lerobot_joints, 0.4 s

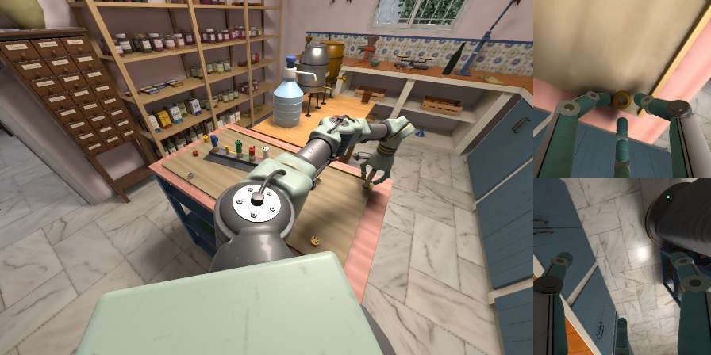R joints 109 70 -86 112 -127 137 84, 396 -381 268, 0 0 -100, 0 100 0, 142, tips 0 -82 147, 71 41 147, -71 41 147. L joints 82 51 -90 44 -120 99 63, 565 542 48, -1 1 -100, -16 99 1, 39, tips 0 28 147, 24 -14 146, -24 -14 146. Torso joints 358. Base. Head 80 43. Camera 40 82 578, 13 72 -68, 98 -18 0
{"right_j1.pos": 108.8, "right_j2.pos": 69.6, "right_j3.pos": -85.7, "right_j4.pos": 112.5, "right_j5.pos": -127.0, "right_j6.pos": 137.2, "right_j7.pos": 83.6, "right_grip.pos": 100, "right_thumb_x.pos": 0.0, "right_thumb_y.pos": -81.8, "right_thumb_z.pos": 146.7, "right_index_x.pos": 70.7, "right_index_y.pos": 40.8, "right_index_z.pos": 146.7, "right_middle_x.pos": -70.7, "right_middle_y.pos": 40.8, "right_middle_z.pos": 146.7, "left_j1.pos": 81.6, "left_j2.pos": 50.5, "left_j3.pos": -89.6, "left_j4.pos": 44.1, "left_j5.pos": -119.9, "left_j6.pos": 98.7, "left_j7.pos": 62.6, "left_grip.pos": 28, "left_thumb_x.pos": 0.0, "left_thumb_y.pos": 27.7, "left_thumb_z.pos": 146.5, "left_index_x.pos": 24.1, "left_index_y.pos": -13.7, "left_index_z.pos": 146.2, "left_middle_x.pos": -23.7, "left_middle_y.pos": -13.7, "left_middle_z.pos": 146.5, "t1.pos": 358.0, "forward.pos": 0.0, "left.pos": 0.0, "turn_left.pos": 0.0, "pan.pos": 79.7, "tilt.pos": 42.9}

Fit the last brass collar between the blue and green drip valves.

{"right_j1.pos": 108.8, "right_j2.pos": 69.6, "right_j3.pos": -85.7, "right_j4.pos": 112.5, "right_j5.pos": -127.0, "right_j6.pos": 137.2, "right_j7.pos": 83.6, "right_grip.pos": 100, "right_thumb_x.pos": 0.0, "right_thumb_y.pos": -81.8, "right_thumb_z.pos": 146.7, "right_index_x.pos": 70.7, "right_index_y.pos": 40.8, "right_index_z.pos": 146.8, "right_middle_x.pos": -70.7, "right_middle_y.pos": 40.8, "right_middle_z.pos": 146.8, "left_j1.pos": 78.8, "left_j2.pos": 49.6, "left_j3.pos": -88.5, "left_j4.pos": 42.4, "left_j5.pos": -119.0, "left_j6.pos": 95.8, "left_j7.pos": 63.1, "left_grip.pos": 21, "left_thumb_x.pos": 0.0, "left_thumb_y.pos": 21.3, "left_thumb_z.pos": 146.5, "left_index_x.pos": 19.2, "left_index_y.pos": -11.2, "left_index_z.pos": 146.2, "left_middle_x.pos": -18.7, "left_middle_y.pos": -11.1, "left_middle_z.pos": 146.5, "t1.pos": 358.0, "forward.pos": 0.0, "left.pos": 0.1, "turn_left.pos": 0.0, "pan.pos": 79.7, "tilt.pos": 42.9}
